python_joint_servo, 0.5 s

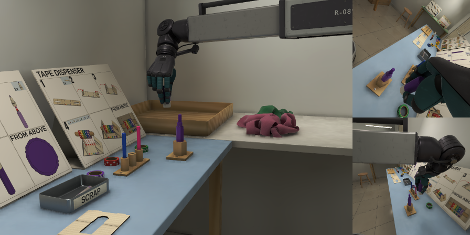R joints 33 87 277 33 -102 -113, 683 -303 968, 0 -1 -100, 12 99 -1, 14, tips 16 34 121, 23 64 122, 5 61 123, -8 28 65, -17 32 56. Torso joints 707. Base. Camera 516 857 1117, 12 -98 -17, -99 -12 -1
arm.servo_j([0.577, 1.522, 0.277, 0.577, -1.788, -1.976])
arm.gripper.move(0.014)
arm.move_thumb(0.016, 0.034, 0.121)
arm.move_index(0.023, 0.064, 0.122)
arm.move_middle(0.005, 0.061, 0.123)
arm.move_ring(-0.008, 0.028, 0.065)
arm.move_little(-0.017, 0.032, 0.056)
torso.move(0.707)
base.move(0.000, 0.000, 0.000)

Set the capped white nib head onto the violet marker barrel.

arm.servo_j([0.526, 1.526, 0.260, 0.481, -1.952, -2.248])
arm.gripper.move(0.000)
arm.move_thumb(0.016, 0.055, 0.112)
arm.move_index(0.022, 0.055, 0.120)
arm.move_middle(0.005, 0.047, 0.116)
arm.move_ring(-0.008, 0.028, 0.064)
arm.move_little(-0.017, 0.031, 0.057)
